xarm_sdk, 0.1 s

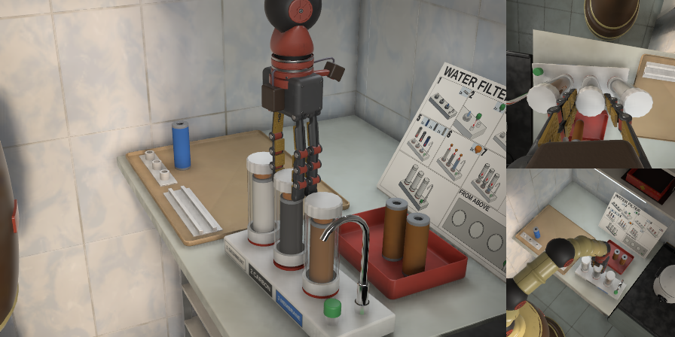R 630 -17 993, 0 0 -100, -35 94 0, 54. Base. Camera 329 -956 1471, 22 88 -42, 97 -25 -1
arm.set_servo_cartesian([630.5, -17.4, 993.3, 179.9, 0.1, -159.7])
arm.set_gripper_position(348)
base.move(0.0, 0.0, 0.0)

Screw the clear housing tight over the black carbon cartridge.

arm.set_servo_cartesian([630.4, -17.4, 993.8, 179.9, 0.0, -155.3])
arm.set_gripper_position(426)
base.move(0.1, 0.1, 0.0)
